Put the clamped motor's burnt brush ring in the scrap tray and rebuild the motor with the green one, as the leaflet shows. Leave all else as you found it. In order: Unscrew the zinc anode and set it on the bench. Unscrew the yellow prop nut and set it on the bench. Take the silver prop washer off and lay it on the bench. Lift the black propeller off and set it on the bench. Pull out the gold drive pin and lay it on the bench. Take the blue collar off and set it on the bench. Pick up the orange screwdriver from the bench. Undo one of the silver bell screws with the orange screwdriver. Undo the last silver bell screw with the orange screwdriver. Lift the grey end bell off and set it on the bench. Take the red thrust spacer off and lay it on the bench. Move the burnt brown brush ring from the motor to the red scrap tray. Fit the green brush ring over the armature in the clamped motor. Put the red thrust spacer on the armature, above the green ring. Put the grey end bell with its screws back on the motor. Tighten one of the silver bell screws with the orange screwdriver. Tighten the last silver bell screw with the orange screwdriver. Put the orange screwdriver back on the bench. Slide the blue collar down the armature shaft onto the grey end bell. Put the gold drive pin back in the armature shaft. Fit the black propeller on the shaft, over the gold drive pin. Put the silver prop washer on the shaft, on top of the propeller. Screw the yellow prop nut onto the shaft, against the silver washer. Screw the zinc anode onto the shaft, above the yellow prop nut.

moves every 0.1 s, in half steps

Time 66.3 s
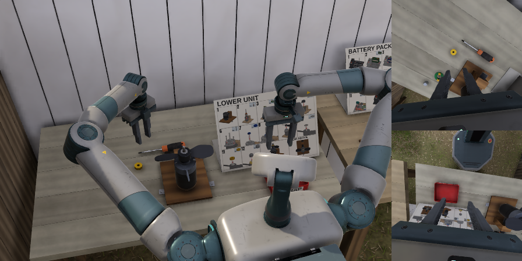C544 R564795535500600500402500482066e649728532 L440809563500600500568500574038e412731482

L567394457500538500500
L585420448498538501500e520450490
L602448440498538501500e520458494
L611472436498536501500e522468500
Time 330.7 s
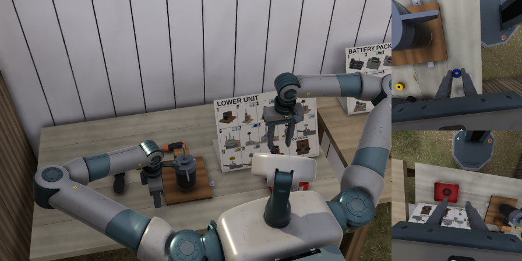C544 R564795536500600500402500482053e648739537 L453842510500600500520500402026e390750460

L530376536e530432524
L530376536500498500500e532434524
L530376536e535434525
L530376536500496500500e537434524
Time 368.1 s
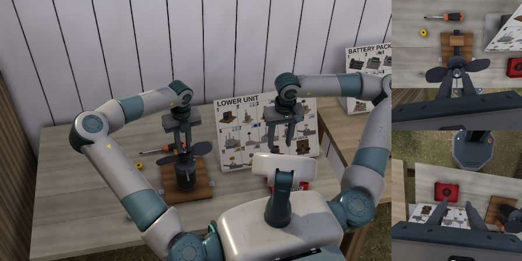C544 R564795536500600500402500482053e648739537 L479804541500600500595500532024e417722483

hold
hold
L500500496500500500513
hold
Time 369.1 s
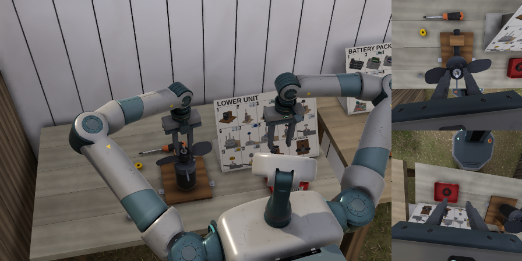C544 R564795536499600500402499482056e648739537 L479805541500600500595500532037e417723483

R461506506479522511503 L499458498e508480495
R443510508470534517500 L497434499e511468488
R434510512465540520503 L490424504500498500500
R431510511464542521500 L461438518500490500500
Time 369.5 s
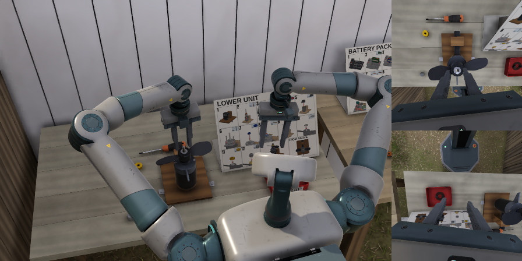C544 R556797537491599486400491499062e646743539 L478797541500600500595500532037e418719481

R428508513464542521503 L431458537500482500504
R426508514462542522500 L403482553500476500500
R424508515462542522500e490540514 L388496560500474500500
R426508514462542522500 L385506562501472502500
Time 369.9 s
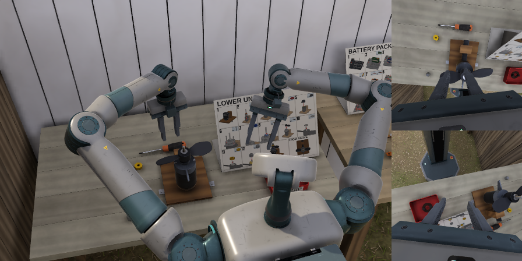C544 R544798540474591469405482526065e643750542 L465792549501600500590499543041e415720479

R427506516462544522505 L387514561501470502503
R429506515462544522500 L394536556501468502500
R428504518462544522503 L405560551501466502500
R426504519462542522500 L423588542501468502500
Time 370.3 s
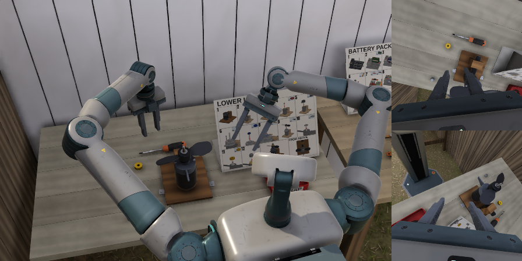C544 R532800543454579459418480553073e643757544 L447797559501600500581500558044e413726480

R426504521462542522503 L441606533501468502500e495554525
R426504521462544522500 L452620526501470502500
R429504522462544522503 L459624521501472502500
R430504524462544522500 L464624518501472502500
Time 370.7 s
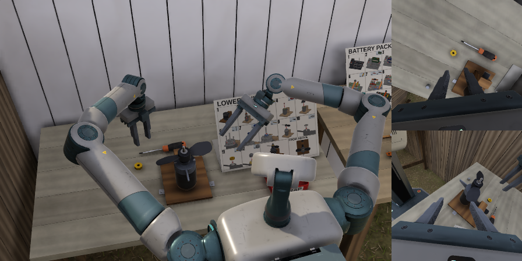C544 R519801547435563456436486575079e642766545 L437816564500600499570500572044e411735484

R431504523464542521500e498548501 L464624518503472501500
R433508517465540520500 L464624518503472501500
R434512509470534517500 L464620518503472501500
R435518499480524513500 L469606515501476502500e508564528
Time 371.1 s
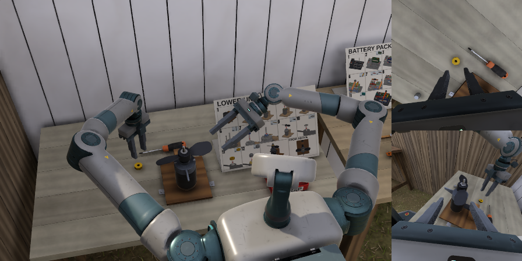C544 R509802550421548461454496588079e641773545 L432835567500600500559500581044e410747487

R440524491490512506503 L477584512500480500500e511552524
R442532483 L485552507e511534521
R444534476
R449534476 L497506499
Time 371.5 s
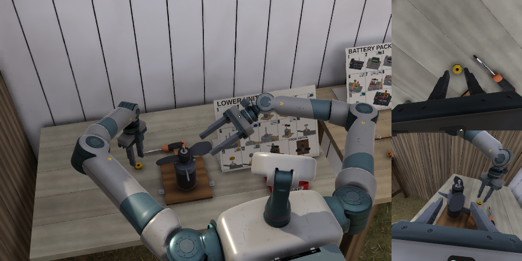C544 R499806549417542464460500592082e635777547 L428848569500600499550500587044e411753490

R454530477
R469520484
R485510491500500500471
hold
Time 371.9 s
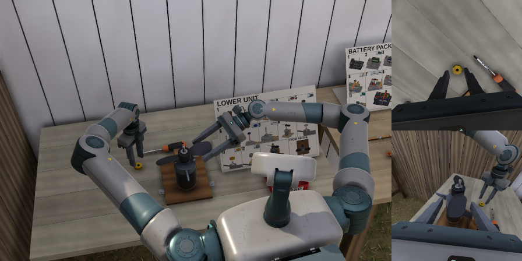C544 R491811546417542464460500592082e630779548 L428849569500600500550500587044e411753490

R501498497
hold
hold
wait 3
R503498498
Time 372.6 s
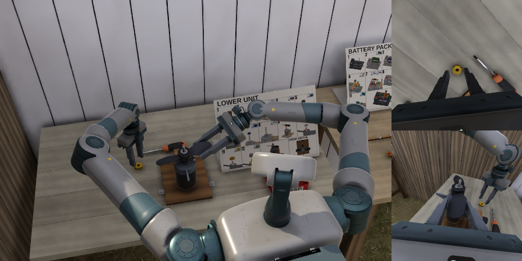C544 R491811546417542464460500592053e630779548 L428849569500600500550500587044e411753490

L503498498
hold
hold
hold
hold
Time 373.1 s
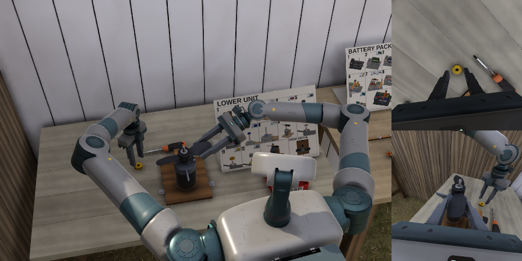C544 R491811546417542464460500592053e630779548 L428849569500600500550500587044e411753490

L501512497
L503524498
L503536498
L503538498
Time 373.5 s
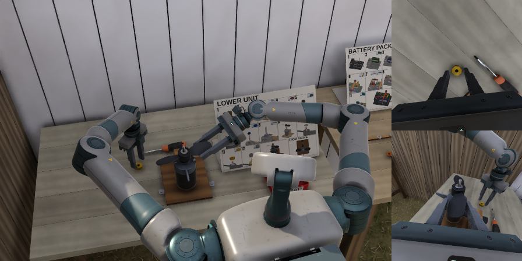C544 R491811546417542464460500592053e630779548 L428853570500600500550500587044e412755491

L502536496
L502530496
L501520497
hold
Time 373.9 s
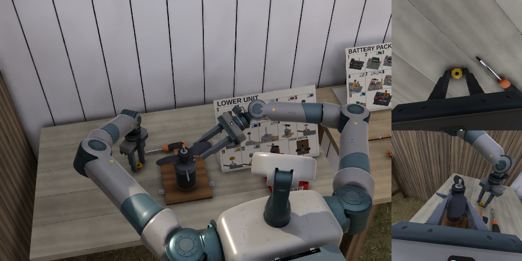C544 R491811546417542464460500592053e630779548 L428858569500600500550500587044e412758491

hold
L502498499503500501460
L502498499503500501460
L502496499500500500467
